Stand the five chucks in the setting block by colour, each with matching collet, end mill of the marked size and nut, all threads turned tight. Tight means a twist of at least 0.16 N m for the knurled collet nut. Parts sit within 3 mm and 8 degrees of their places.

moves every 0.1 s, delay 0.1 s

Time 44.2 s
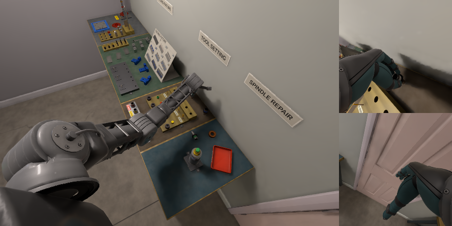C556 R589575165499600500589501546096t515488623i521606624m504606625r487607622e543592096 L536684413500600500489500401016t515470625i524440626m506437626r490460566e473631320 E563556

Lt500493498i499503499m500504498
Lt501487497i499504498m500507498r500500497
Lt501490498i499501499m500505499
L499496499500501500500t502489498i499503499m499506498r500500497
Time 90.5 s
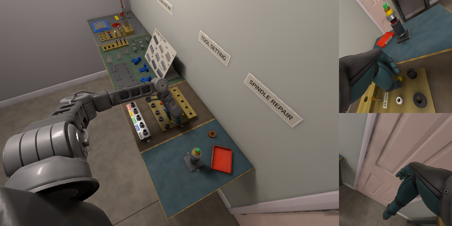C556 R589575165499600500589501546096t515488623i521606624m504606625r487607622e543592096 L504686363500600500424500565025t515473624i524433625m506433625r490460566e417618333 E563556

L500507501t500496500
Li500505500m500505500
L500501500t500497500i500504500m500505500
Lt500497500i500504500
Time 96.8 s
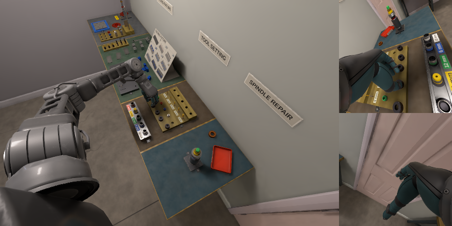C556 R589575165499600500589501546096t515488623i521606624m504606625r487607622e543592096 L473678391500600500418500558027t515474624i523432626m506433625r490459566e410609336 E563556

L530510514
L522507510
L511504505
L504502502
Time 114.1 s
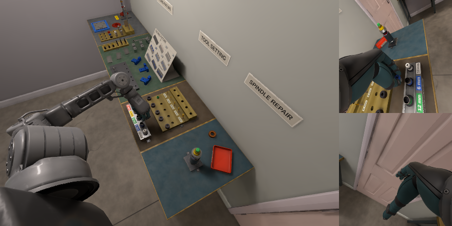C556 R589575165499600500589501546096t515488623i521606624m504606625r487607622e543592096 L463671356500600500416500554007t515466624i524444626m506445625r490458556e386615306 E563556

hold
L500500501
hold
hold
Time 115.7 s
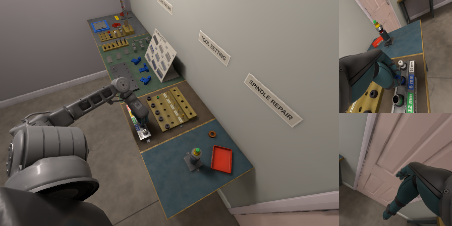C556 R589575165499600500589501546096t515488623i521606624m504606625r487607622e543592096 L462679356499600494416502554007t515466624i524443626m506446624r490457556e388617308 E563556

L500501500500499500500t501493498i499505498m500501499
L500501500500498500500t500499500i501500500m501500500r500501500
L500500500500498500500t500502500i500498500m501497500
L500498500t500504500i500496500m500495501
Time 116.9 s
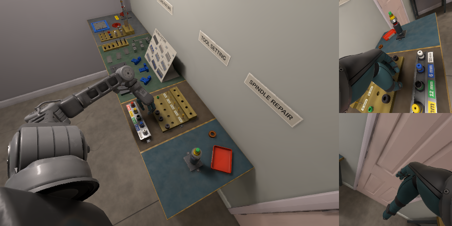C556 R589575165499600500589501546096t515488623i521606624m504606625r487607622e543592096 L470675378500600496410501544027t515474625i524432625m506432625r490460565e399615322 E563556

L519512551502493500500i500501500r500500501
L519513551503493500500
L518513547503493500500
L516512542502494500500
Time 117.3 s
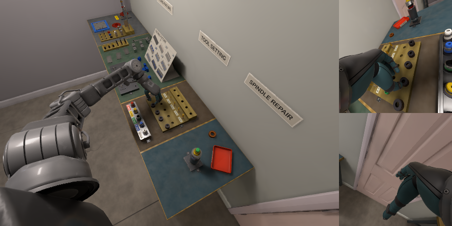C556 R589575165499600500589501546096t515488623i521606624m504606625r487607622e543592096 L477680398500600498406500535027t515474625i524433625m506432625r490460566e415614334 E563556

L512509533502496500500
L509506524
L505504512501499500500
hold
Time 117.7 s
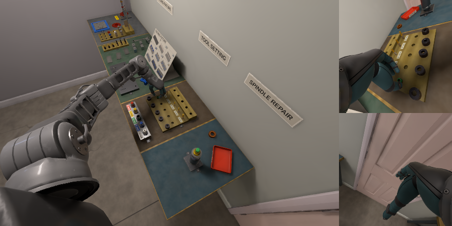C556 R589575165499600500589501546096t515488623i521606624m504606625r487607622e543592096 L481683409500600500405500531027t515474625i524433625m506432625r490460566e427614340 E563556

hold
hold
hold
L500505500
L499511500
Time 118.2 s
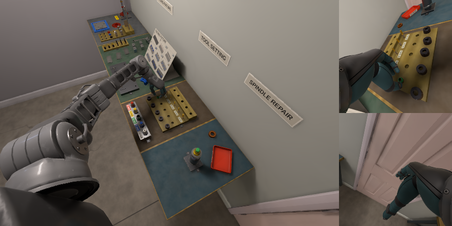C556 R589575165499600500589501546096t515488623i521606624m504606625r487607622e543592096 L481683409500600500405500531027t515474625i524433625m506432625r490460566e428614340 E563556

L499514500
L500511500t500495500i500505500m500505500
L500508500
Lt500495500i499505500m500505500
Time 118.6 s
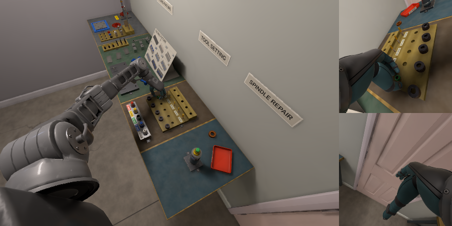C556 R589575165499600500589501546096t515488623i521606624m504606625r487607622e543592096 L480688409500600500405500531025t515473625i524434625m506433625r490460566e430615340 E563556

L500502500t500495500i499505500m500505500
Lt499495500i500505500m500505500
Lt499494500i500505500m500505500
Lt499493500i500502500m500505500
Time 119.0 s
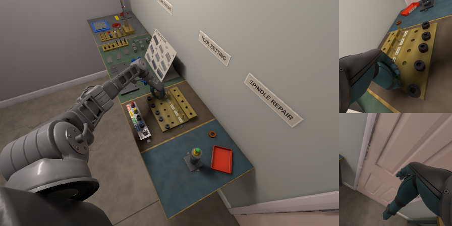C556 R589575165499600500589501546096t515488623i521606624m504606625r487607622e543592096 L480688409500600500405500531013t516469625i524441626m506441625r490460566e431615340 E563556

Lt499493499i500500499m500505500
Lt499498499m500506500
Lt500492498i499505499m500502499r500500499
L500498498t500487496i499508498m500503497r500500497
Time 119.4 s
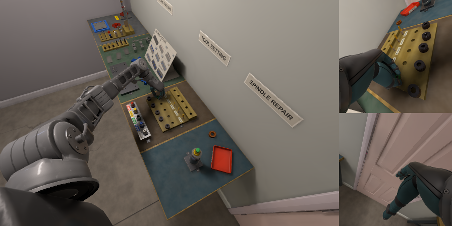C556 R589575165499600500589501546096t515488623i521606624m504606625r487607622e543592096 L481688409500600500405500531010t516467625i524441625m506445626r490460566e431615340 E563556

L499491498t501482495i498509498m499504497
L496482494m499505497r500500497
L491474487t502485495r500500497
L484473475i498510496m500506497e453499483
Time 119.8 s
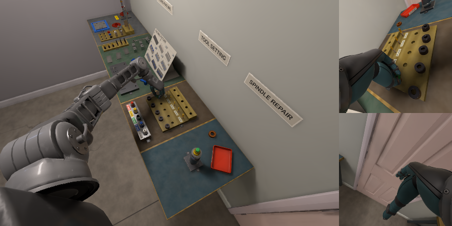C556 R589575165499600500589501546096t515488623i521606624m504606625r487607622e543592096 L480684407500600500405500531007t515464625i524441626m506445625r490460563e423614338 E563556

L479475465r500500497e450504473
L475479459
L473480458m500505498r500499497
L472481458
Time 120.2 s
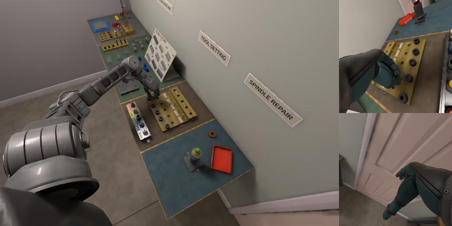C556 R589575165499600500589501546096t515488623i521606624m504606625r487607622e543592096 L471674393500600501405500531006t515465625i524442626m506445625r490460559e403615326 E563556

L473485457
L474493458t503486495r500499498
L477502462
L480508468
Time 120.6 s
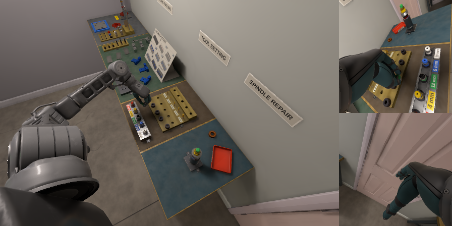C556 R589575165499600500589501546096t515488623i521606624m504606625r487607622e543592096 L461669376500600501405500531006t515465625i524441626m506445625r490459557e391617310 E563556

L485509476i498510497r500498499
L491506485
L497503494500500500500
hold
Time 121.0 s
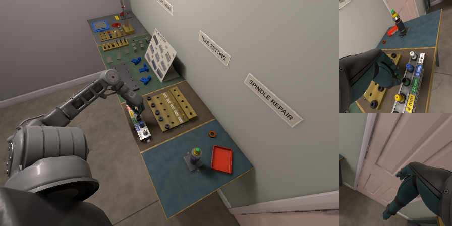C556 R589575165499600500589501546096t515488623i521606624m504606625r487607622e543592096 L456672367500600500405500531006t516464625i524441626m506445625r490457556e387618303 E563556

hold
L500500500
L500500500499500500500
L500503501496500499500
L499507502493500499500
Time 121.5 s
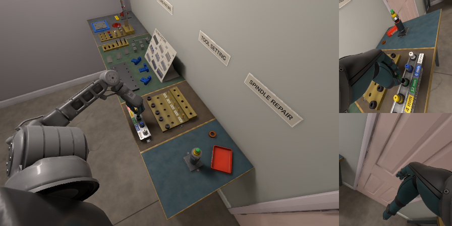C556 R589575165499600500589501546096t515488623i521606624m504606625r487607622e543592096 L456672367500600500405500531006t516464625i524441626m506445625r490456555e387618303 E563556

L500511501494500499500
L500512500
L500511500
L500509501
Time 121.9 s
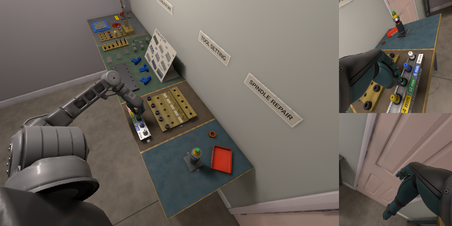C556 R589575165499600500589501546096t515488623i521606624m504606625r487607622e543592096 L456676367502600493405504531006t516464625i524441626m506445625r490456555e390619305 E563556

L500506501
L500505501
hold
hold
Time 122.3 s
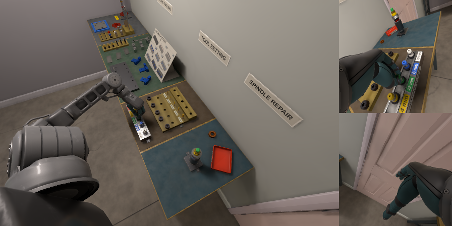C556 R589575165499600500589501546096t515488623i521606624m504606625r487607622e543592096 L455678368502600493405504531006t516464625i524441626m506445625r490456555e390620305 E563556

Lt502486496i497511496m500503499
hold
hold
hold
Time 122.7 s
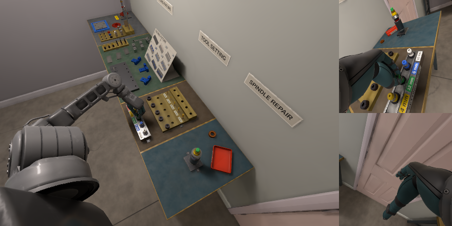C556 R589575165499600500589501546096t515488623i521606624m504606625r487607622e543592096 L456678368502600493405504531007t516465625i524441626m506446625r490456555e390620306 E563556

L500501500500499500500t501493498i499506498m500502499
L500501500500498500500t499500500i501500500m500501500
L500500500500498500500t500502500i500498500m500498500
L500498500t500504500i500496500m500495500
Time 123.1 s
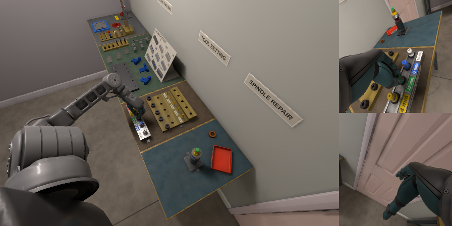C556 R589575165499600500589501546096t515488623i521606624m504606625r487607622e543592096 L456678368502600493405504529008t516466625i524441626m506446624r490456555e390620305 E563556

L500493500t500509499i500490499m500487500r500501502
L500487500i499491499m500487500r500501505
L500481500t499505500i500495500m500492501r500501505
L500478500t499501500i499500500r500501505
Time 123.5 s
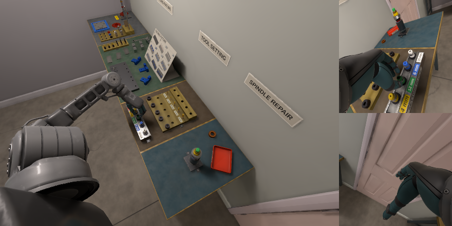C556 R589575165499600500589501546096t515488623i521606624m504606625r487607622e543592096 L456675368502600493404504529027t516474624i524431625m506433625r490458559e389619305 E563556

L500479500i500502500r500501505e495492502
L500483500t500499500r500501504
L500490500r500501503
Lr500501502
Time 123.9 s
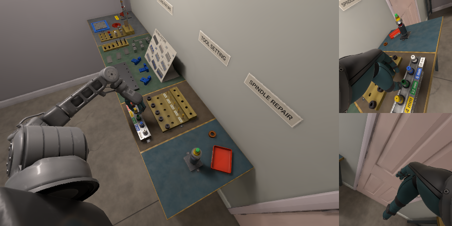C556 R589576165499600500589501546096t515488623i521606624m504606625r487607622e543593096 L456667368502600493404504529027t515474625i524432625m506432625r490459564e388617305 E563556

hold
hold
Lt500501500i500498501m500501500
Lt500509501i499489502m499509494
Lt500522502i497475502m499519478
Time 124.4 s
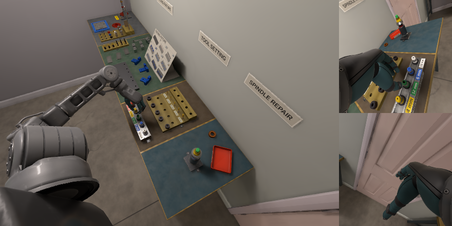C556 R589576165499600500589501546096t515488623i521606624m504606625r487607622e543593096 L456667368502600493404504529029t515476625i523429627m506435624r490460566e388617305 E563556

Lt500532499i493468498m499521462
Lt500529497i493474496m500512461
Li496486496m500504474
Li497495498m501502489
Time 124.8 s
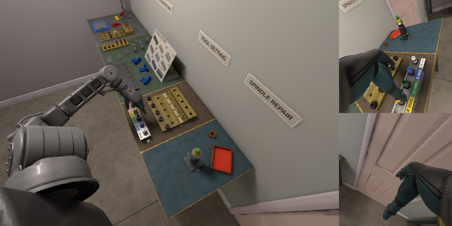C556 R589576165499600500589501546096t515488623i521606624m504606625r487607622e543593096 L456667368502600493404504529069t515510624i516396624m505455580r490460566e388617305 E563556

Lm501501494
hold
hold
hold
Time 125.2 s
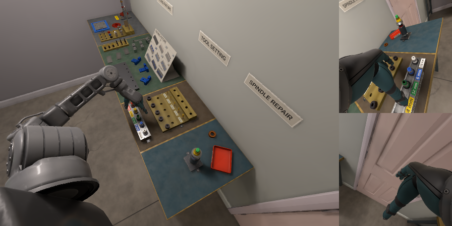C556 R589576165499600500589501546096t515488623i521606624m504606625r487607622e543593096 L456667368502600493404504529071t515512623i515395624m506456574r490460566e388617305 E563556

hold
L507501503t500495501i500509502
L515502507t500489501i500518502
L527503513501500500500t500485501
L535504517t500487500i500511500
L542505520502500500500t500488500i500510500
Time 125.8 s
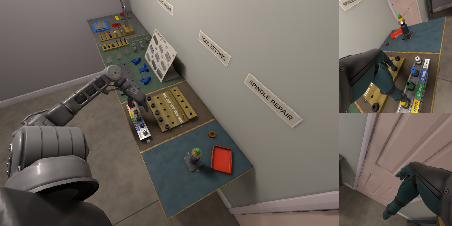C556 R588576165499600500589501546096t515488623i521606624m504606625r487607622e543593096 L463668371502600493404503529050t515499625i515412626m506456574r490460566e393618312 E563556

L546506522502501500500t500487500i500511500
L548506523503501501500t500487500i500511500
L549506523t500489500i500512500
L549507522503500500500t500491500i500513500
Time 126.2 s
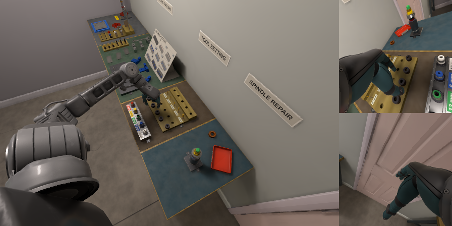C556 R589576165499600500589501546096t515488623i521606624m504606625r487607622e543592096 L481671381500600496405501530029t515484625i515424626m506456574r490460566e405618326 E563556

L548509522t500491500i500506500
L544510521502500500500t500490500i500506500
L539510518502501500500t500498499i500506498
L530508514t500497500i500503500
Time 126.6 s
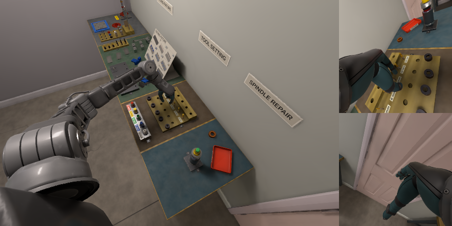C556 R589576165499600500589501546096t515488623i521606624m504606625r487607622e543592096 L499675390500600498405500530013t515473625i515434626m506456574r490460566e422618335 E563556

L522506509t500497499i500504499
L511503505t501491498i501507498m500500498r500500498
Lt500499500i500501500m500501500r499500500
Lt500501501i500496501r500500501
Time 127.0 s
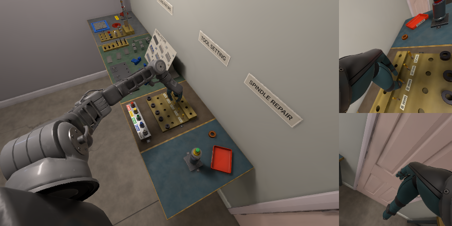C556 R589576165499600500589501546096t515488623i521606624m504606625r487607622e543592096 L507677393500600499405500531007t515470624i516440625m506456574r490460566e428619337 E563556

Li499494501m500500501r500500501
hold
L500505501
L500515501
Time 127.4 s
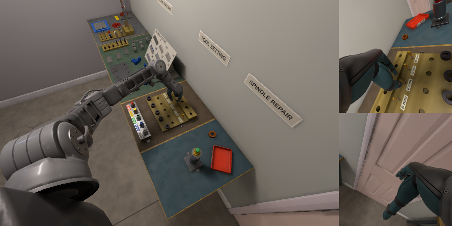C556 R589576165499600500589501546096t515488623i521606624m504606625r487607622e543593096 L507677393500600499405500531009t515471624i515436625m507456574r490460566e428619337 E563556

L501522501
L500523500
L500517501t499494500i500503501
L500509501
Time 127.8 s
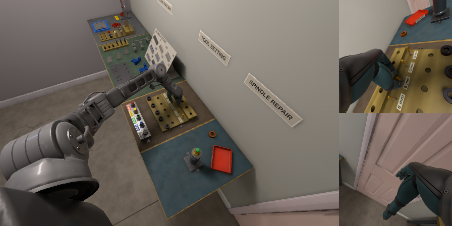C556 R589576165499600500589501546096t515488623i521606624m504606625r487607622e543593096 L507684393500600499405500531010t515471625i515436625m507456574r490460566e431621336 E563556

L500503500t500494500i501505500
Lt500495500i501507500
Lt501495500i501507500
Lt500495500i500506500
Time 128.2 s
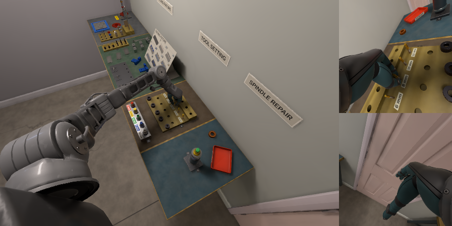C556 R589576165499600500589501546096t515488623i521606624m504606625r487607622e543593096 L507686393500600500405500531000t515464625i516441626m507456574r490460566e432621335 E563556

hold
Lt500495498i501506498m500500499r500500499
Lm500500497r500500497
Lt501493498i502509498
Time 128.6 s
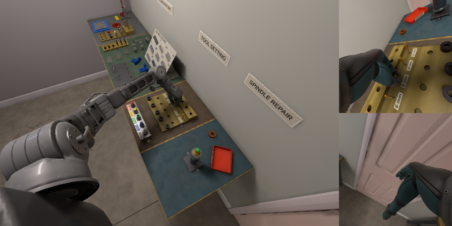C556 R589576165499600500589501546096t515488623i521606624m504606625r487607622e543593096 L507686394500600500405500531000t515462625i516444626m507456574r490460566e432621335 E563556

Li501508498m500500497r500500497
L500499500m500500497r500499498
L500492500
L497483500
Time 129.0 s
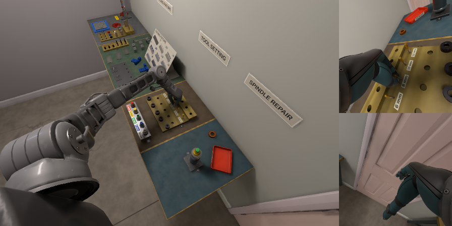C556 R589576165499600500589501546096t515488623i521606624m504606625r487607622e543593096 L507686393500600499405500531000t515462625i516446626m507456570r490459562e432621335 E563556

L487474500
L475472499
L461474498e460485498
L452477498500500500500
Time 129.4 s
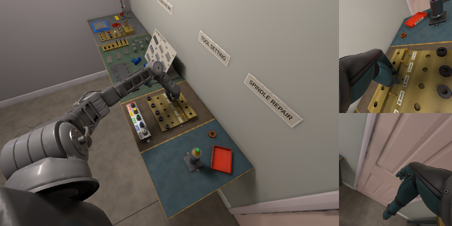C556 R589576165499600500589501546096t515488623i521606624m504606625r487607622e543593096 L500676393500600500405500531000t515462625i516446626m507456569r490459562e420617335 E563556

L447480498
L447481498
L447481498
L447481497
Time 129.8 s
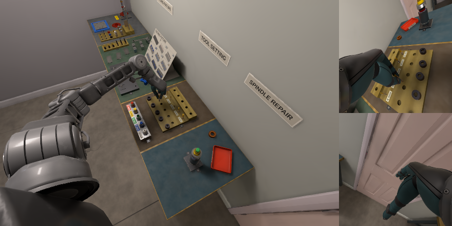C556 R589575165499600500589501546096t515488623i521606624m504606625r487607622e543592096 L482668392500600500405500531000t515462625i516446626m507456569r490459562e408613331 E563556

L446487497
L446494497
L449502498
L455507499
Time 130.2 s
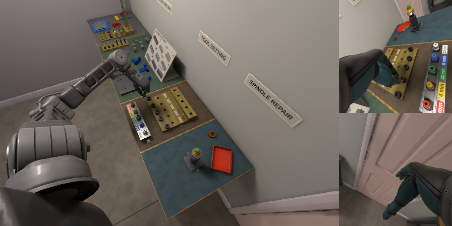C556 R589575165499600500589501546096t515488623i521606624m504606625r487607622e543592096 L458663391501600500405501531000t515462625i516446626m507456569r490459562e396613321 E563556

L464509499
L475507499
L487503499
hold
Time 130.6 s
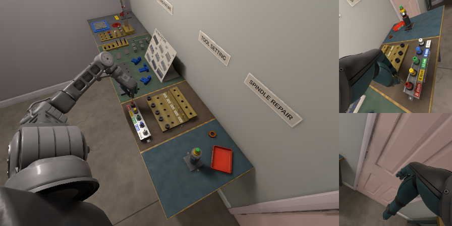C556 R589575165499600500589501546096t515488623i521606624m504606625r487607622e543592096 L444666390500600500405501531000t515462625i516446626m507456569r490459562e393613318 E563556

hold
hold
L500502500
L500504500e498498500
L501506500
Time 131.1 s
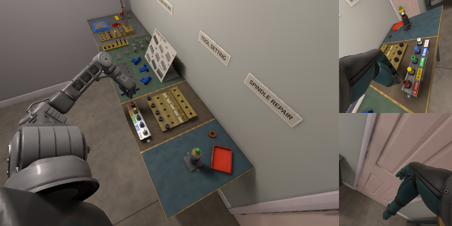C556 R589575165499600500589501546096t515488623i521606624m504606625r487607622e543592096 L444666390500600500405500531000t515462625i516446626m507456569r490459562e393613318 E563556

L501506499
L501506499
L500506500
L500506500
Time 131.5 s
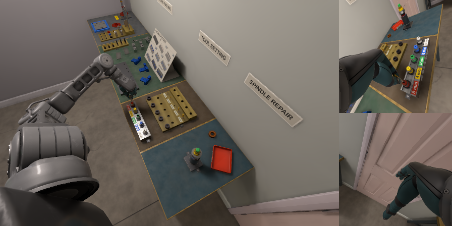C556 R589575165499600500589501546096t515488623i521606624m504606625r487607622e543592096 L444668390500600500405500531000t515462625i516446626m507456569r490459562e393613318 E563556

L500506500
L500506500
L500506500
L500506500
